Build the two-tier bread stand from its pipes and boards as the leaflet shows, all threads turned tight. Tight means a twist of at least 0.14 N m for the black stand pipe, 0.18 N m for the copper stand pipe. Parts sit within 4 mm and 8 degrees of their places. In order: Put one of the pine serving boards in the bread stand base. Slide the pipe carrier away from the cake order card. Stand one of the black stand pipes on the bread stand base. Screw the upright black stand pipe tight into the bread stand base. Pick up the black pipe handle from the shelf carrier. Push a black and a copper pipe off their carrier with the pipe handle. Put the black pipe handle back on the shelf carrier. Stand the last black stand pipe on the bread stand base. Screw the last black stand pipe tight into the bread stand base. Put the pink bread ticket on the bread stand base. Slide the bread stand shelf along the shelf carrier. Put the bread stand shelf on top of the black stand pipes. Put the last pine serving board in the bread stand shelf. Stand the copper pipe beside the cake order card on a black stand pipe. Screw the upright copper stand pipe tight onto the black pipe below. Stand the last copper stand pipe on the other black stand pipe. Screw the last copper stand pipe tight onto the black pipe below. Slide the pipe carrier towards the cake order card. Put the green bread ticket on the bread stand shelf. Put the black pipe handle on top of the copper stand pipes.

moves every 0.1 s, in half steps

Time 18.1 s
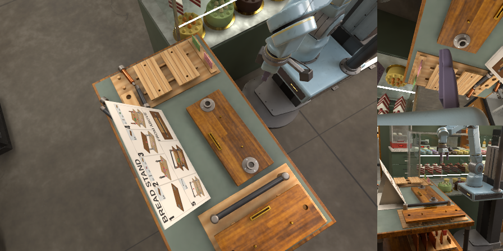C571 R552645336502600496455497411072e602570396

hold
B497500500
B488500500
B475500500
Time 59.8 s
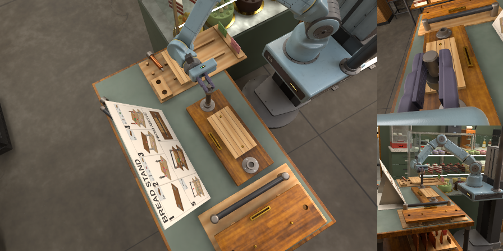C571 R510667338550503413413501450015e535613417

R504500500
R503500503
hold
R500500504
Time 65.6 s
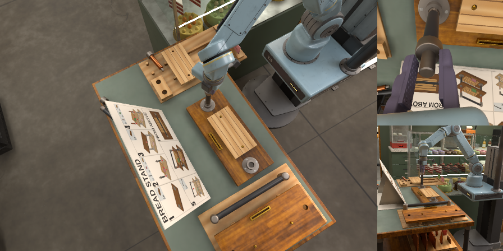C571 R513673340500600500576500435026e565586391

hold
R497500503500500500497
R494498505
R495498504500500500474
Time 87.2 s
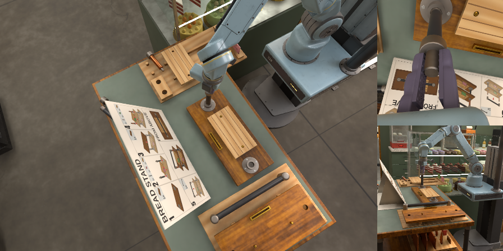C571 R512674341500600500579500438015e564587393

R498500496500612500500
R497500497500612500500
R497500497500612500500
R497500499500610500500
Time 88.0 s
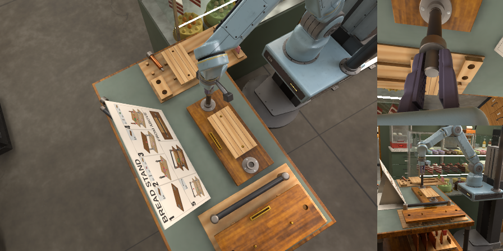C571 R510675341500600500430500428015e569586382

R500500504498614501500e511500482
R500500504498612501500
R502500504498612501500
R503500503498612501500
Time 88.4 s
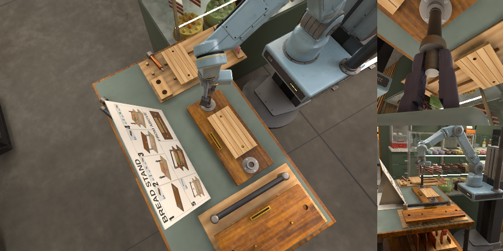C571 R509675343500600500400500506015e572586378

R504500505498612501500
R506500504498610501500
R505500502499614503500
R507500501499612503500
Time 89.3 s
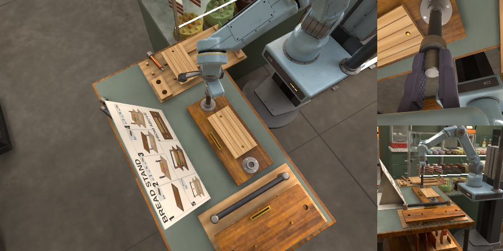C571 R511675344501600500467501594015e578587369

hold
R500500500500500500510
R500500500500500500509
hold
hold
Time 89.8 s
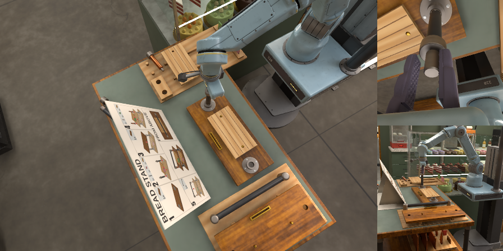C571 R511675344501600500467501594024e578587369

R499500498500494500500
R496500500500458500500e489496518
R491500500500416500500
R488500499500390500500
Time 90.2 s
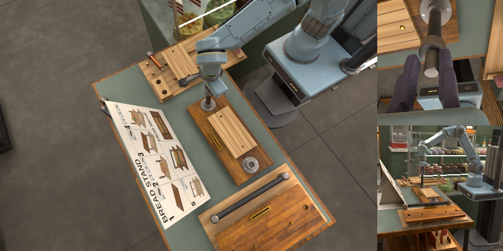C571 R510675344501600500439501579024e576587373

R490500493500386500500
R493500490500384500500
R497500488500386500500
R501500488503382501500
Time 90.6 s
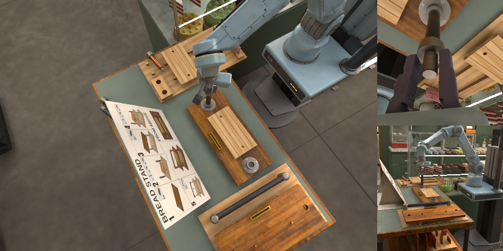C571 R508675342500600499401500516024e571587378

R501500488503386501500
R504500489500386500500
R507500490499384498500
R510500493502384499500e484500527
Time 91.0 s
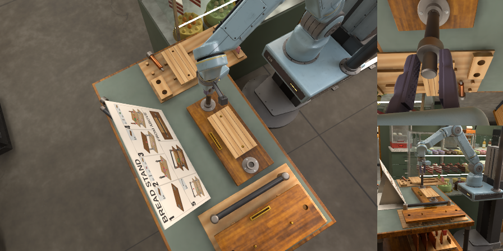C571 R509675340500600499432500426024e569587382

R510500493503386501500
R510500498500386500500
R513500499500386500500
R512500501502386499500
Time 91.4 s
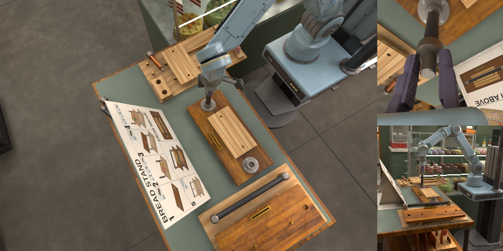C571 R512675339500600499512499401024e566586388

R512500503502388499500
R510502507500392500500
R509500509500390500500
R507500510502390499500
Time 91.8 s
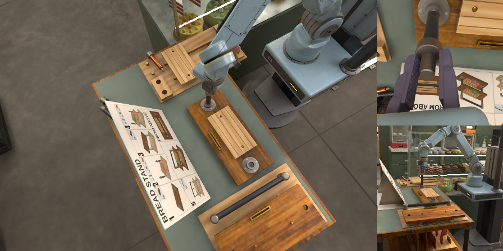C571 R514675341500600500582500443024e564586393

R504500509502390499500e484504533
R500500511500392500500
R499500513500394500500
R498500510500394500500
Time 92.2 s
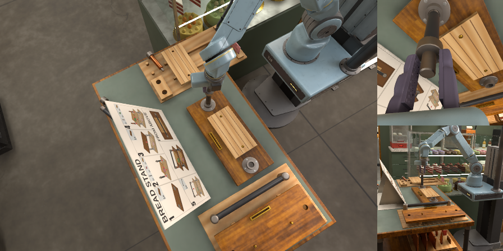C571 R514675343500600500598500521024e560587400

R494500507500394500500
R491500504500404500500
R494500501500446500500
R496502500500484500476
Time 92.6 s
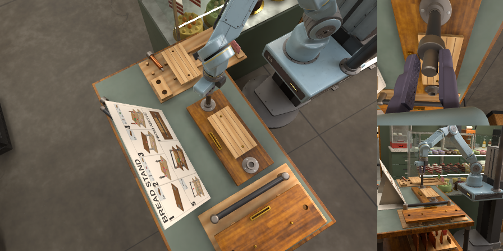C571 R513675344500600500566500575024e557590404

R497502499
hold
R500500500500500500500
hold
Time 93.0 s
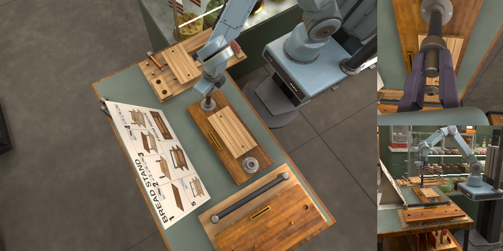C571 R512675344500600500565500576015e556590404

hold
R502500499500510500500
R504500498500548500500
R505500496500586500500e512492483
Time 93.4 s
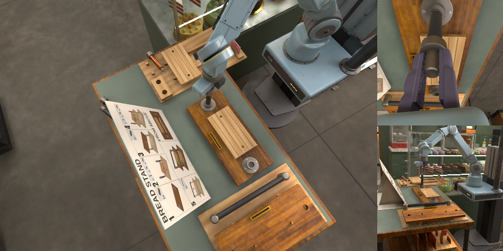C571 R513675344500600500576500565015e557589403

R506500493500602500500
R504500494498606501500
R504500494498608501500
R501500493500610500500
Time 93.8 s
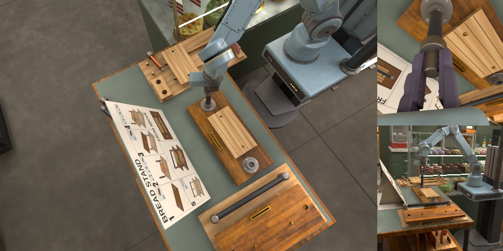C571 R513675342500600500600500492015e561587397

R499500494500610500500
R499500494500614500500
R498500495500610500500
R498500496500610500500
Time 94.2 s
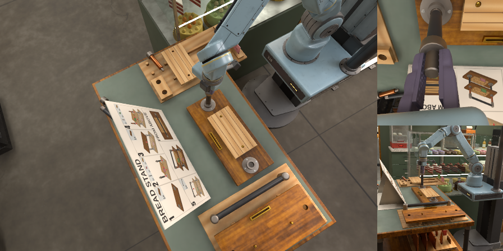C571 R512675341500600500562500422015e564587391

R497500497500612500500e512498479
R497500497500612500500
R496500500498612501500
R496500502498614501500
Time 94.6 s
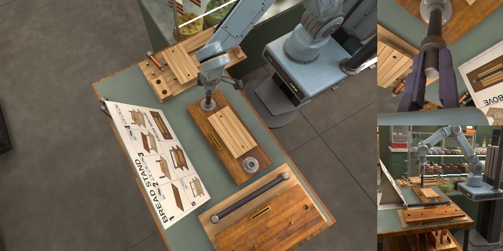C571 R511675340500600500483500401015e567586386

R496500502500616500500
R497500503500616500500
R498500505498616501500
R500500504498618501500e513498481
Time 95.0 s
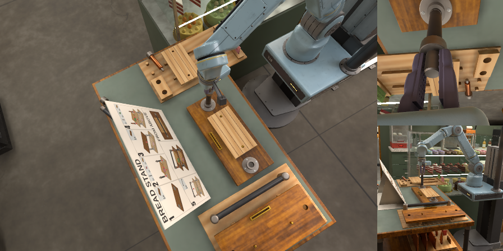C571 R509675341500600500414500448015e570586381

R501500506498610501500
R502500504498592501500
R503500503498578501500
R503500503498572501500
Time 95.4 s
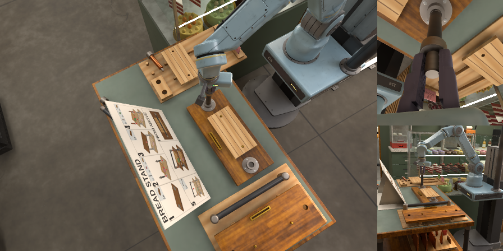C571 R509675342501600500401501516015e572586377

R504500505498572501500
R504500505501570502500
R506500504500560500500
R504500500501532502500
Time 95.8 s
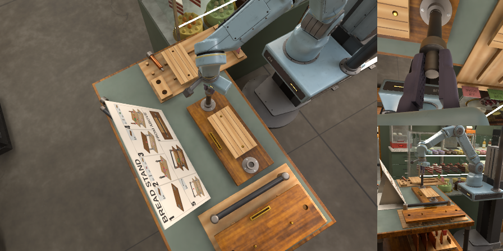C571 R510675343501600500421501561016e575586374

R502500499501510502500
hold
R502500499
R502500499500510500500
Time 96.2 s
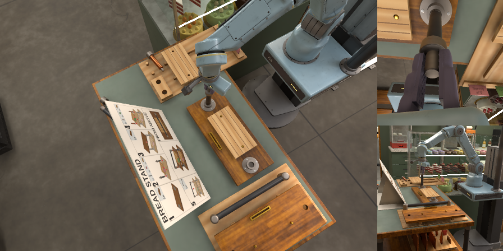C571 R510675344500600500424500565015e575586373

R504500500498536501500
R504500500498546501500
R504500500500530500500
hold
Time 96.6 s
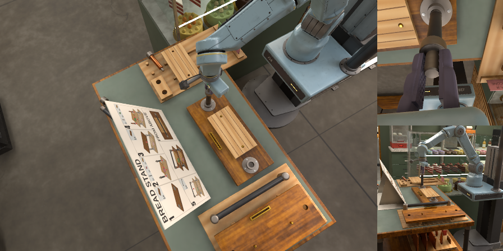C571 R510675344500600499441501581015e576586372

R502500499
hold
R502500499500500500510
R502500499500500500509
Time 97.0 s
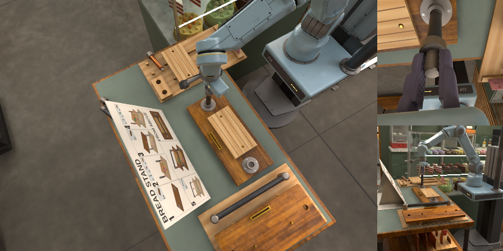C571 R510675344500600499442501581020e576586372

R500500500502488499500
R496500500502458499500
R493500499499432498500
R494500496499424498500e483500525
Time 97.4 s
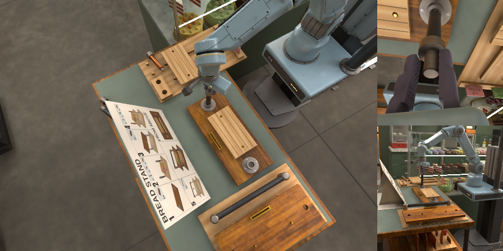C571 R509675344501600500417501555024e575587373

R499500494500434500500
R503500497500466500500
R502500499500490500476
R502500499
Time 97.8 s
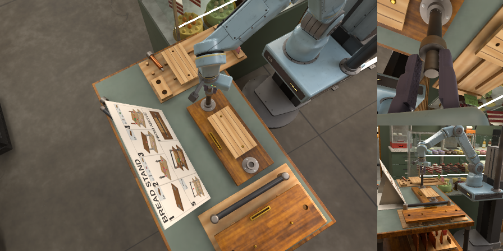C571 R509675343501600500406501534018e573587376

hold
R502500499500502500500
R502500499500512500500
R503500501500536500500
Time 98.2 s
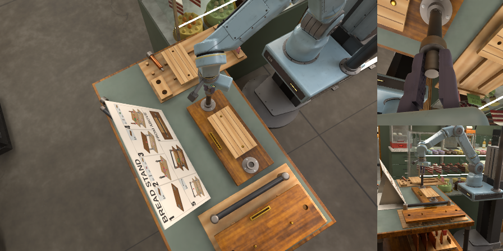C571 R509675343501600500407501538015e573586376

R503500503500546500500
R503500501500530500500
hold
hold
